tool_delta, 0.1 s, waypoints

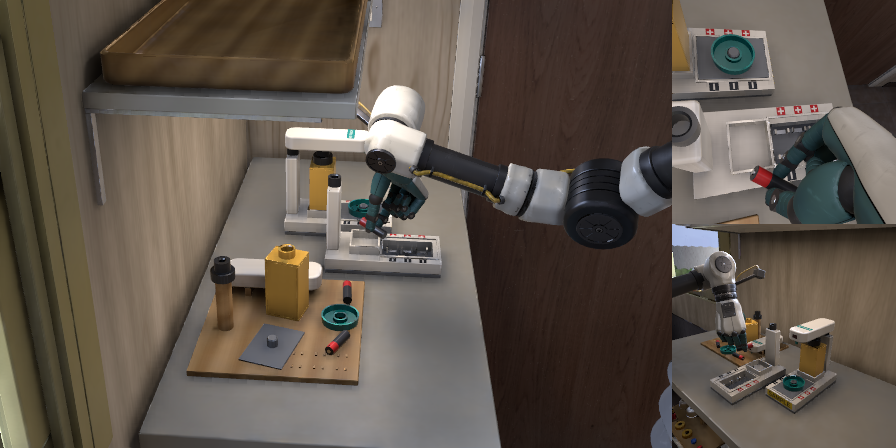R 75 616 1171, -37 92 -11, 59 32 74, 1, tips 14 36 125, 16 59 126, 7 45 62, -10 42 56, -22 42 51. Base. Camera 715, 1 47 88, 100 -2 0

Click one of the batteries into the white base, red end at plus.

R495538502496518550499t502516494i502485494m500500500r500500500l501499501 B500501500
